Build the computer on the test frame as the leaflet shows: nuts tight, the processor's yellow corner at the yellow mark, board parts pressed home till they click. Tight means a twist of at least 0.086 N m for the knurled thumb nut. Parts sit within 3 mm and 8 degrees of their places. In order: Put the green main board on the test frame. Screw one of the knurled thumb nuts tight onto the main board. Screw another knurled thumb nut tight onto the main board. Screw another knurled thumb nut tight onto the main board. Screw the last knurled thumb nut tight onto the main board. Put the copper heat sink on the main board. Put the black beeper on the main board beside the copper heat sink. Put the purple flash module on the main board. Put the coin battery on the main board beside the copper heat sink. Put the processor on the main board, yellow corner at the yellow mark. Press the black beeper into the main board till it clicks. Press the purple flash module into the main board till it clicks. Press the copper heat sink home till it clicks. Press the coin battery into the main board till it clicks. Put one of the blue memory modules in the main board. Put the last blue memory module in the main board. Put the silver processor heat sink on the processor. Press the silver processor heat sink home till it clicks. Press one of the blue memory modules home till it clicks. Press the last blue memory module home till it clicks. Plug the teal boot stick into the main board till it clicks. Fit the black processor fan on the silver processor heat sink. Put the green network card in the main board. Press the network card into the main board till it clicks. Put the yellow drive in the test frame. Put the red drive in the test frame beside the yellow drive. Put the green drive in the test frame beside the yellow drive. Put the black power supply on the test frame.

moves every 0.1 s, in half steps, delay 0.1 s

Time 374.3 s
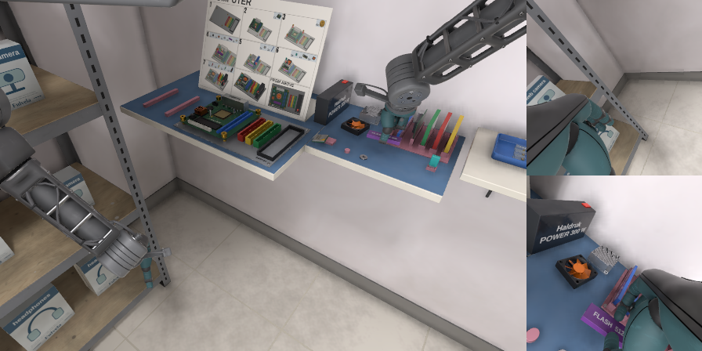C540 R573608419500600500547500588009t518530607i518562608m507545563r490543556e594492346 L427682376500600500534500406096t515512623i521394624m504394625r487393622e387558360

R387498528501502498500e489556532
R387500530502502499500
R386500532502502501500
R387500528500504500500
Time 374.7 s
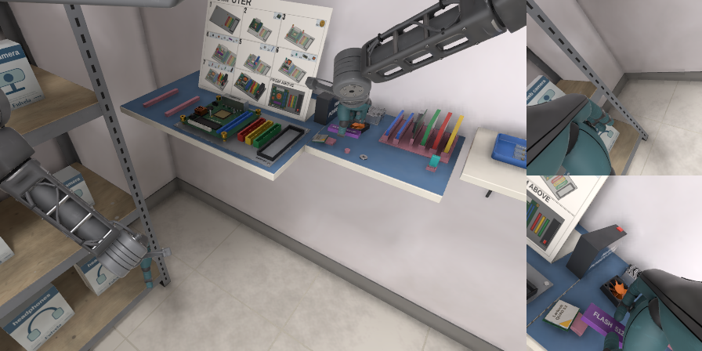C540 R549608425501600501548499587009t518530607i518562608m507545563r490543556e591505353 L427682376500600500534500406096t515512623i521394624m504394625r487393622e387559360

R387500528t499506497r500501499
R387500530
R387500530502502501500e449576551
R389500529
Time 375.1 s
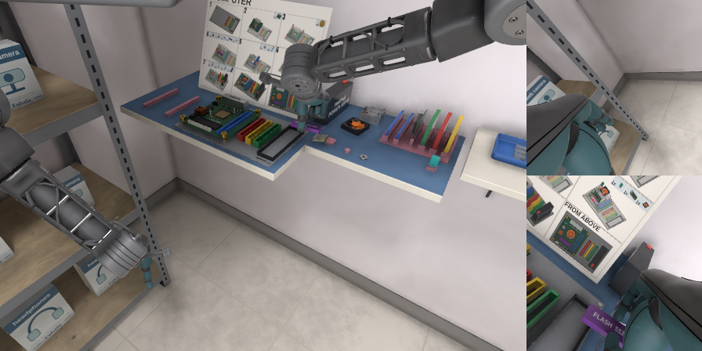C540 R526608431501600501550498587009t518530607i518562608m507545563r490544555e582521363 L427682376500600500534500406096t515512623i521394624m504394625r487393622e387559360

R389500529502502501500
R387502528500502500500
R385502528501502498500e417564555
R387500530501502498500e413556556
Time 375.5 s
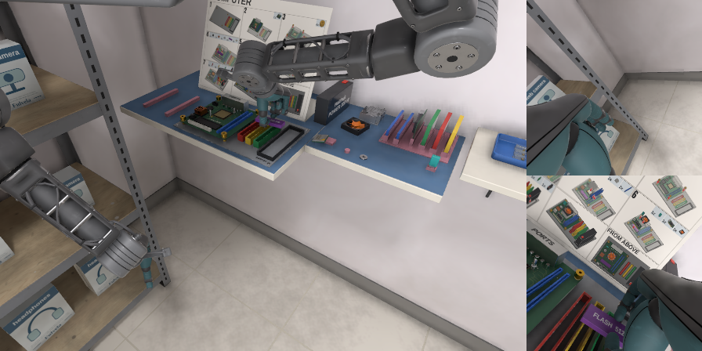C540 R502608437502600502551498586009t518530607i518562608m507545563r490544555e567536373 L427682376500600500534500406096t515512623i521394624m504394625r487393622e387558360

R389498531e408550552
R387500528500502500500e403544547
R388500526502504501500e400536544
R398500525e407526538
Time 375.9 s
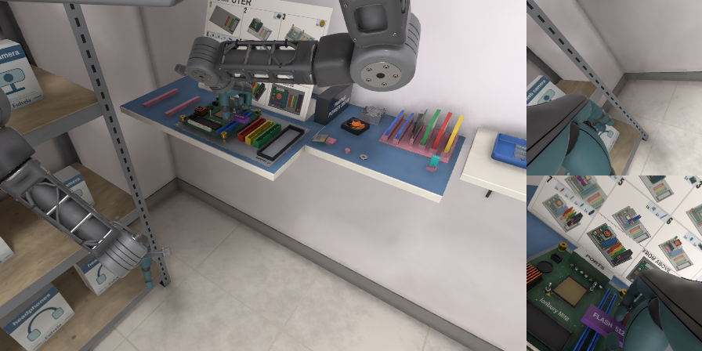C540 R479608443502600502553497585009t518530607i518562608m507545563r490544555e547545384 L427682376500600500534500406096t515512623i521394624m504394625r487393622e387558360

R414502521
R440508517
R462514511
R484516504
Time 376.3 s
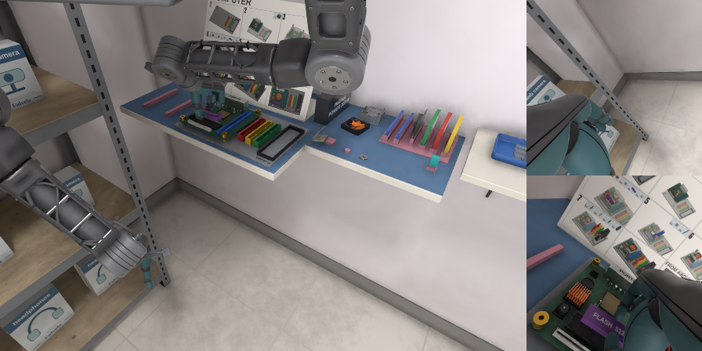C540 R465610447502600503553496585009t518530607i518562608m507545563r490544555e534548388 L427682376500600500534500406096t515512623i521394624m504394625r487393622e387558360

R496516499
R500512500
R500504500
hold
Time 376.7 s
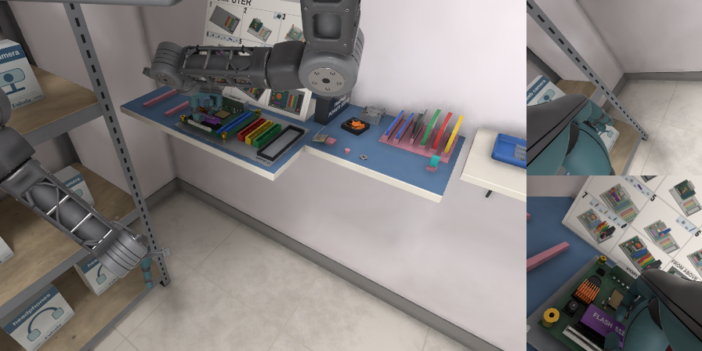C540 R464612447502600503553496585009t518530607i518562608m507545563r490544555e532549388 L427682376500600500534500406096t515512623i521394624m504394625r487393622e387558360

hold
R501504498500504500500
R501510498499508502500
R501514498
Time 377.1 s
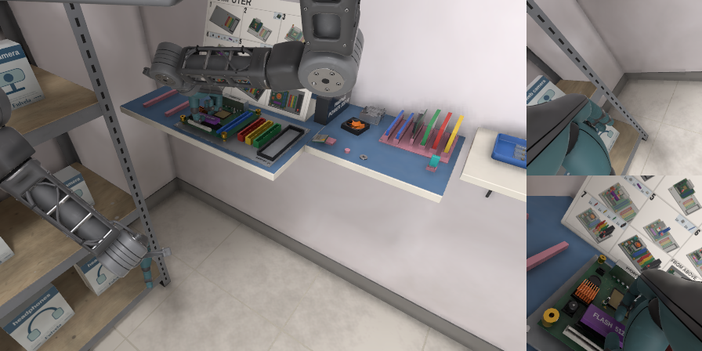C540 R464613447502600503555497583009t518530607i518562608m507545563r490544555e532549387 L427682376500600500534500406096t515512623i521394624m504394625r487393622e387558360

R501516498
R500510500
hold
hold
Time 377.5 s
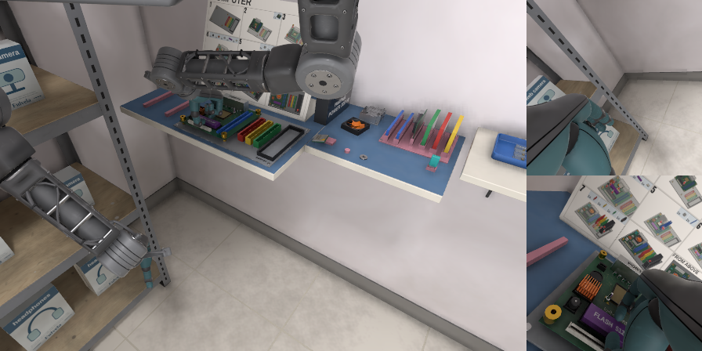C540 R464615447501600503556497583009t517530607i518563608m507545563r490544555e531550387 L427682376500600500534500406096t515512623i521394624m504394625r487393622e387558360

Rt499504498i501494498
Rt500501499i500498499
Rt500499500i500501500
Rt500496501i500503500
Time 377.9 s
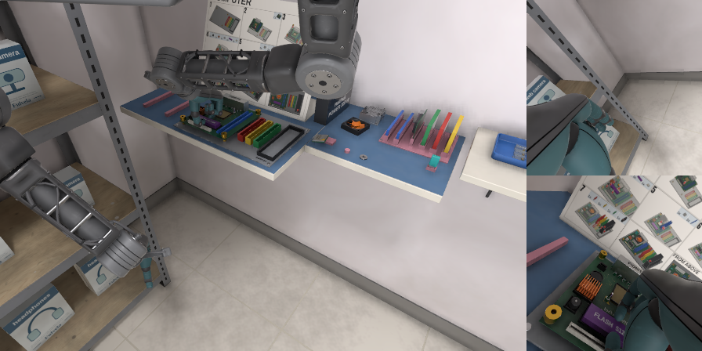C540 R464615447501600503556497583009t517530606i518563608m507545563r490544555e531550387 L427682376500600500534500406096t515512623i521394624m504394625r487393622e387558360

Rt500495502i500504500
Rt500497500
Ri499503500m500500501
Rt500499499
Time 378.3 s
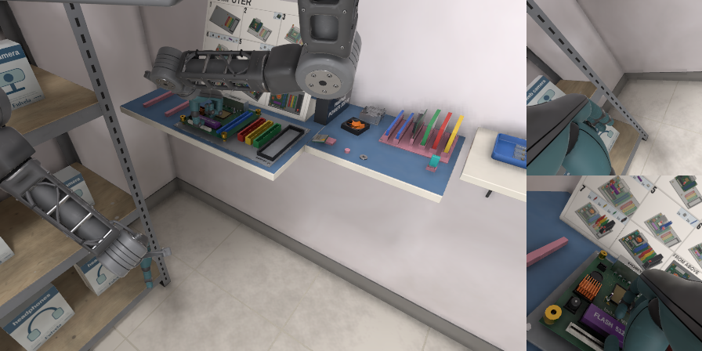C540 R464615447501600503556497583015t517526607i517568609m507545563r490544555e531550387 L427682376500600500534500406096t515512623i521394624m504394625r487393622e387558360

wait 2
R500498500i500500499m500499504r500498504
R500488500m500499507r500499505
R500478500i500499499m500499507r500499505
R500470500m500500506r500499506e508494508
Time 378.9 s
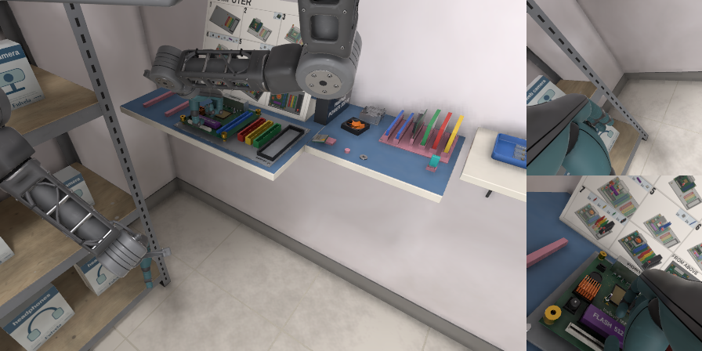C540 R464613447501600503556497583015t517526606i517568608m507544570r490542560e532549387 L427682376500600500534500406096t515512623i521394624m504394625r487393622e387558360

R500468500e508494510
R500478500r500498504
Rm500500501
hold
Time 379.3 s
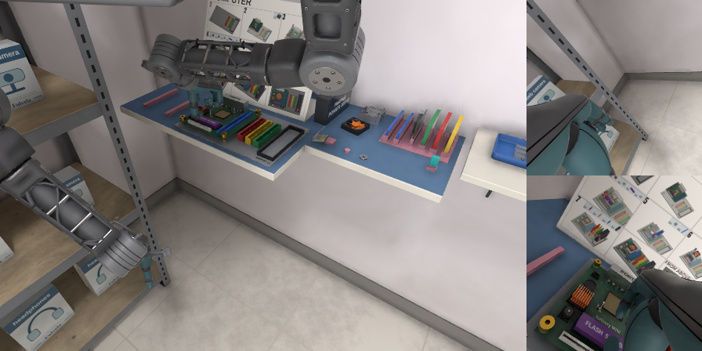C540 R465608447501600503556497583015t517526606i517568608m507544574r490540565e533549388 L427682376500600500534500406096t515512623i521394624m504394625r487393622e387558360

Rr500500501
R502500501t500498500i500502500
R511500497
R525500492
R550500484500498500500
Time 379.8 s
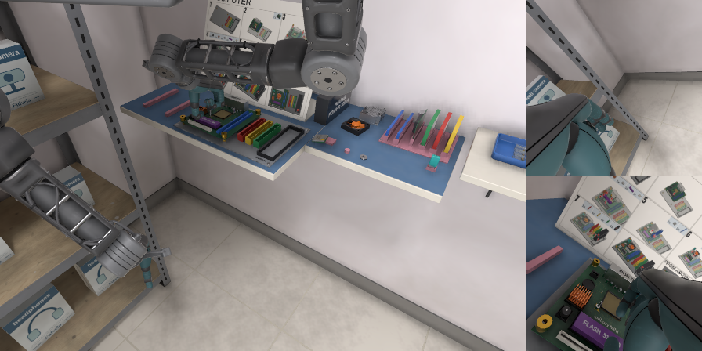C540 R467608446501600503556497583017t517524606i517569608m507544574r490540566e535548387 L427682376500600500534500406096t515512623i521394624m504394625r487393622e387558360

R573500476500494500500e575484474
R595500469500492500500e595474467
R606500466500492500500e602464459
R609500463498494499500e602458452
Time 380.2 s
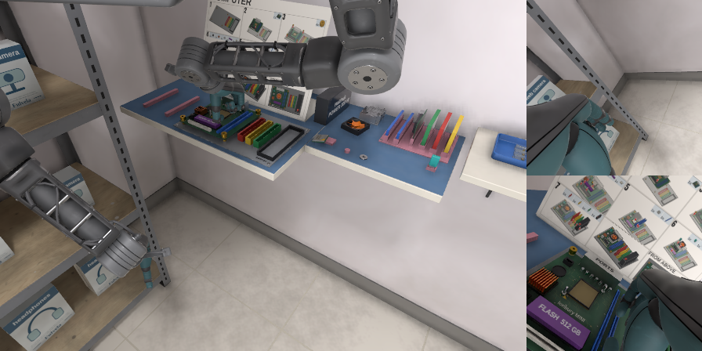C540 R485608440501600503552497585018t517524606i517569608m507544574r490540566e553544380 L427682376500600500534500406096t515512623i521394624m504394625r487393622e387558360

R609500463498494501500e598450449
R609500463498492501500e594442448
R609500463500492500500e587434446
R609500463500492500500e578428446
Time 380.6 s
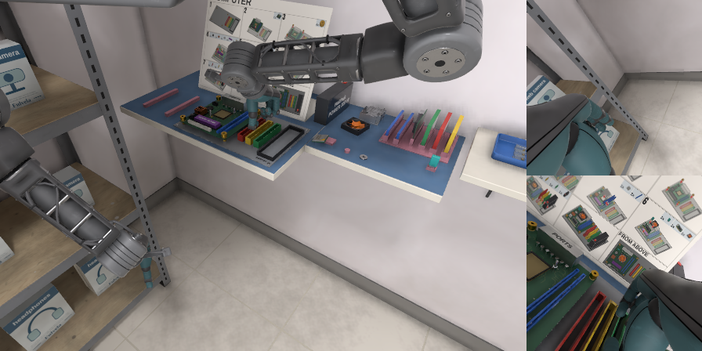C540 R507608432500600502548498588018t517524606i517569608m507544574r490540566e573532369 L427682376500600500534500406096t515512623i521394624m504394625r487393622e387558360

R609502465498492499500e572422447
R611500465498492499500e563418448
R609500463500492500500e555414448
R609500463500494500500
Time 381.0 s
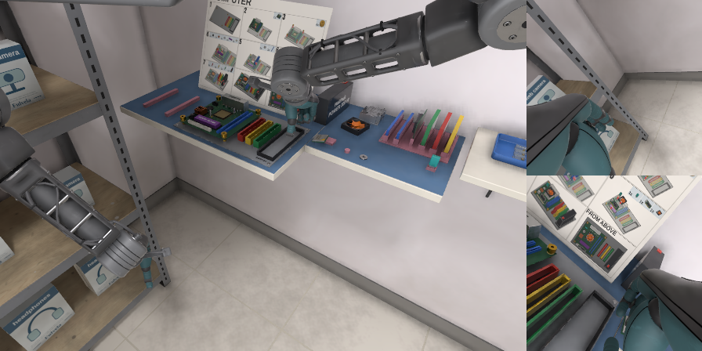C540 R530608424500600501542499591018t517524606i517569608m507544574r490540566e586515358 L427682376500600500534500406096t515512623i521394624m504394625r487393622e387558360

R609500463498494499500
R609504465498492501500
R609510465499492502500
R600520466500494500500
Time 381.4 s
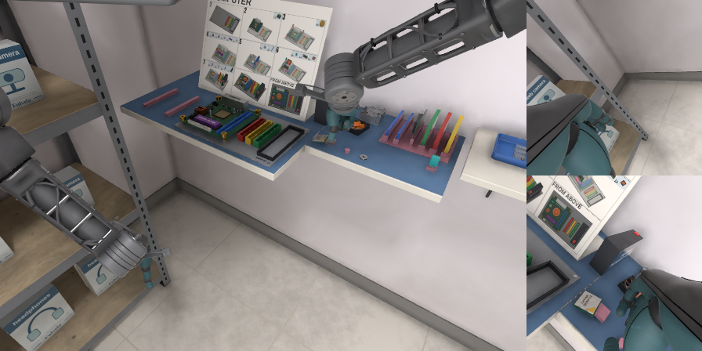C540 R553609416500600500538500593018t517524606i517569608m507544574r490540566e593498349 L427682376500600500534500406096t515512623i521394624m504394625r487393622e387558360

R584526471498494499500
R559524480
R537516487500498500500
R516508494
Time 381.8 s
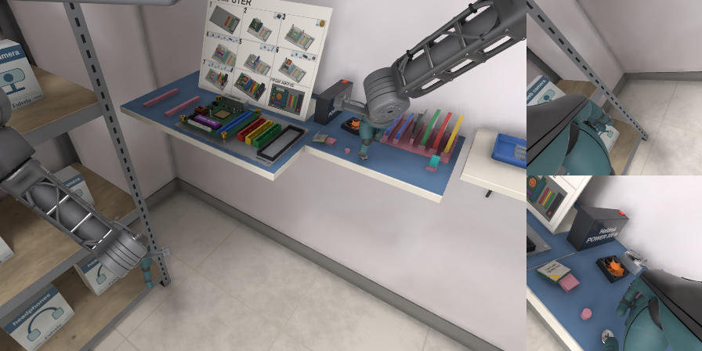C540 R566614412500600500535500594018t517524606i517569608m507544574r490540566e594494346 L427682376500600500534500406096t515512623i521394624m504394625r487393622e387558360

hold
hold
hold
R499514502
R499528502
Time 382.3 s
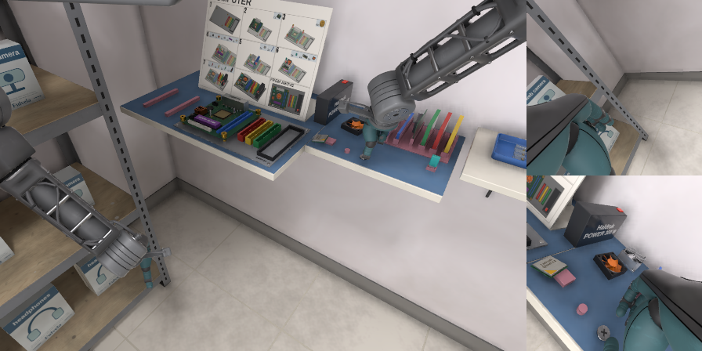C540 R567614411500600500535500594018t517524606i517569608m507544574r490540566e594494346 L427682376500600500534500406096t515512623i521394624m504394625r487393622e387558360

R499534502500498500500
R500528500
R500516500
R500506500
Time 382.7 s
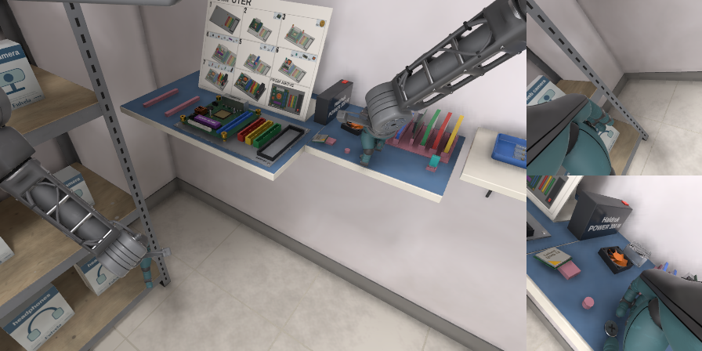C540 R567620412500600500534500594018t517524606i517569608m507544574r490540566e593499347 L427682376500600500534500406096t515512623i521394624m504394625r487393622e387558360

hold
hold
Rt500505500i500495500
hold
Ri500495500
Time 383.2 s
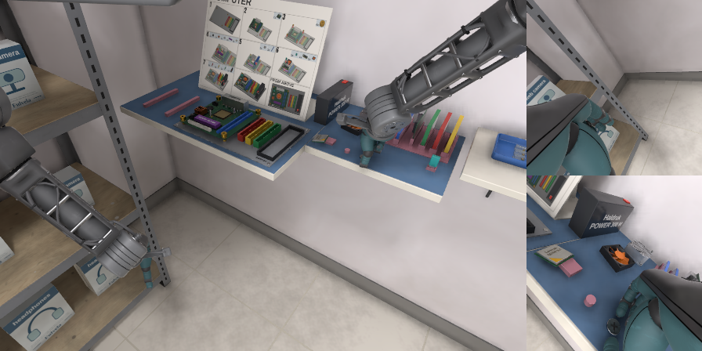C540 R567621412500600500534500594014t517526606i517567608m507544574r490540566e592499348 L427682376500600500534500406096t515512623i521394624m504394625r487393622e387558360

Ri500495500
Rt500501500i500495500
Rt500502500i500495500
Rt500503500i500495500
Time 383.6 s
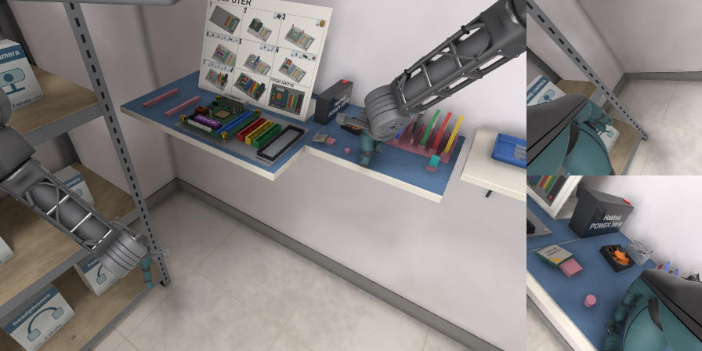C540 R567621412500600500534500594008t517529606i518561608m507544574r490540566e592499348 L427682376500600500534500406096t515512623i521394624m504394625r487393622e387558360

Rt500504500i500495500
Rt500501499i500498499
Rt501503498i501496498m500500498r500500497
Ri501497497m500500497
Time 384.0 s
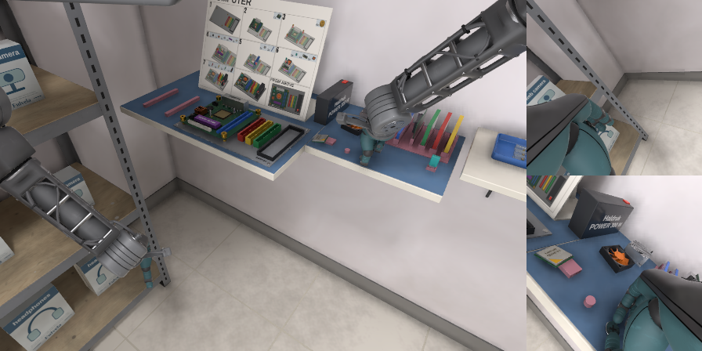C540 R567621412500600500534500594007t517530607i518560609m507544574r490540566e593499348 L427682376500600500534500406096t515512623i521394624m504394625r487393622e387558360

Rt501505498i501495498r500500497
Rt500504498i501494497m500500497r500500497
R499496502
R499490502m500500497r500500497
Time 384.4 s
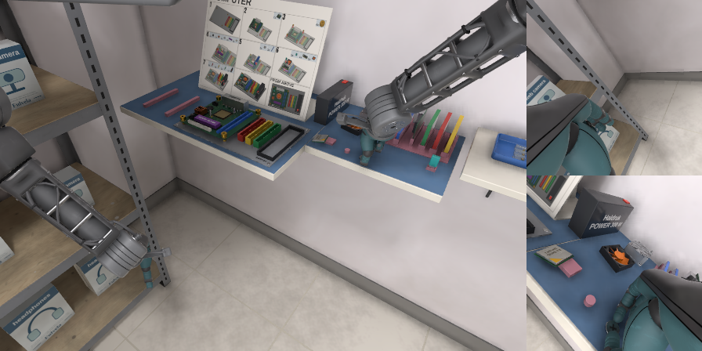C540 R567621412500600500534500594006t518531607i518560608m507544570r490540562e593499347 L427682376500600500534500406096t515512623i521394624m504394625r487393622e387558360

R500484500
R502482501m500500497r500501497
R502476501
R500474500m500500497
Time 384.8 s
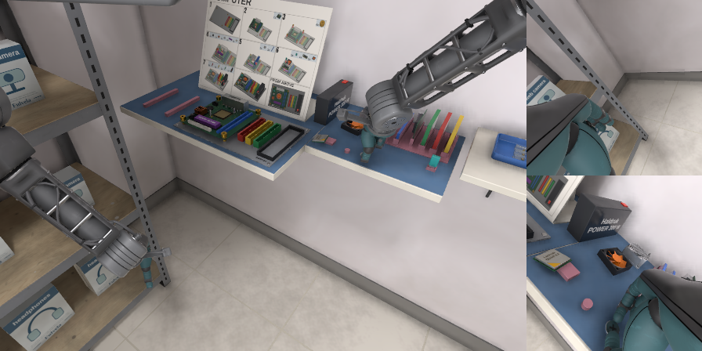C540 R567617412500600500534500594006t518531607i518560608m507544567r490541559e593496347 L427682376500600500534500406096t515512623i521394624m504394625r487393622e387558360

R500482500m500501498r500501499
hold
hold
hold
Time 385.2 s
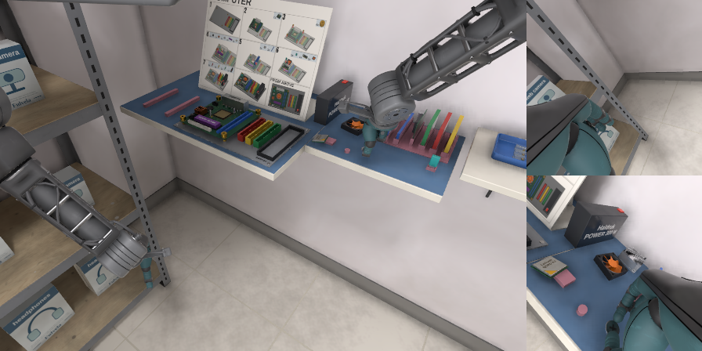C540 R567614412500600500534500594007t518531607i518560608m507545564r490542557e594494346 L427682376500600500534500406096t515512623i521394624m504394625r487393622e387558360

R491494504500498500500
R476484512500494500500
R454470525500488500500
R435458537500482500500
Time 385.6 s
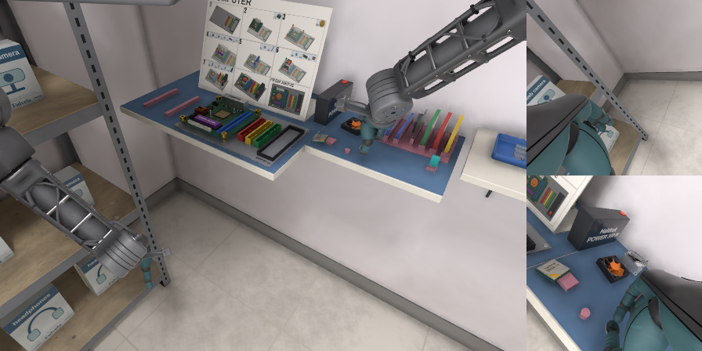C540 R564612414500600500531500595007t518531607i518560608m507545564r490542557e594494347 L427682376500600500534500406096t515512623i521394624m504394625r487393622e387558360

R415452548500476500500
R405454554500472500500
R401464555500470500500e493532533
R401478555500470500500e489544543
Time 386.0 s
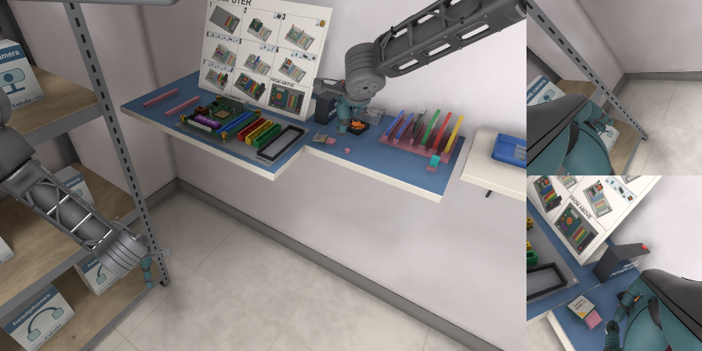C540 R546603423500600500514500599007t518531607i518560608m507545564r490542557e593498351 L427682376500600500534500406096t515512623i521394624m504394625r487393622e387558360

R398490556500472500500e482554551
R399498554499472502500e477558556
R401500555500472500500e472556561
R401500555500470500500e467554564
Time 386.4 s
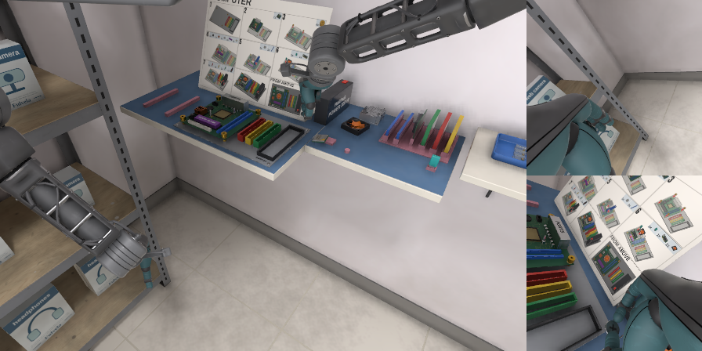C540 R525601435500600500493500600007t518531607i518560608m507545564r490542557e589509362 L427682376500600500534500406096t515512623i521394624m504394625r487393622e387558360

R399500554500470500500e463548569
R401500555500472500500
R401498555502472501500
R401500555501472502500
